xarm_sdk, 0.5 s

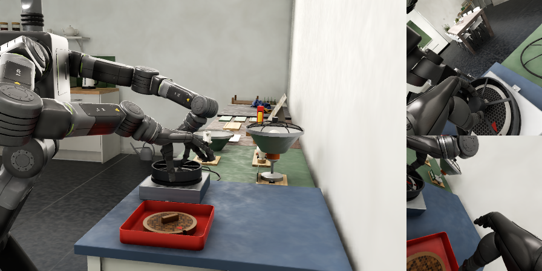R 447 -272 177, 42 -5 -91, 86 34 38, 96, tips 15 -12 123, 21 101 126, 4 106 126, -12 107 122, -28 104 102. L 441 37 120, 0 0 -100, 88 -48 0, 33, tips 16 -23 124, 22 -70 125, 4 -71 125, -13 -66 121, -28 -68 109. Base. Camera 316 -1291 461, 16 97 -19, 99 -16 2
right.set_servo_cartesian([446.7, -272.0, 177.0, 157.3, 10.4, 106.9])
right.set_gripper_position(850)
right.move_thumb(14.9, -12.4, 122.9)
right.move_index(21.1, 101.2, 125.6)
right.move_middle(4.0, 105.8, 125.5)
right.move_ring(-12.4, 106.9, 122.0)
right.move_little(-28.3, 104.5, 102.2)
left.set_servo_cartesian([440.9, 37.3, 119.9, 180.0, 0.1, 61.1])
left.set_gripper_position(290)
left.move_thumb(16.2, -22.7, 123.9)
left.move_index(22.1, -69.5, 125.1)
left.move_middle(4.5, -71.4, 125.0)
left.move_ring(-12.7, -66.2, 121.4)
left.move_little(-27.6, -68.0, 109.0)
base.move(0.0, 0.0, 0.0)

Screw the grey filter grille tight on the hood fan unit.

right.set_servo_cartesian([446.7, -271.6, 177.1, 157.3, 10.4, 106.9])
right.move_thumb(15.0, -12.4, 123.1)
right.move_index(21.3, 105.4, 123.7)
right.move_middle(4.0, 106.0, 125.5)
right.move_ring(-12.3, 106.8, 122.1)
right.move_little(-27.5, 104.0, 102.4)
left.set_servo_cartesian([443.4, 33.7, 119.7, 179.9, 0.1, 1.0])
left.set_gripper_position(162)
left.move_thumb(18.0, -52.6, 113.7)
left.move_index(20.5, -51.0, 119.2)
left.move_middle(4.7, -61.7, 121.8)
left.move_ring(-12.7, -66.5, 121.4)
left.move_little(-27.5, -67.9, 109.0)
base.move(-0.1, -0.1, 0.0)
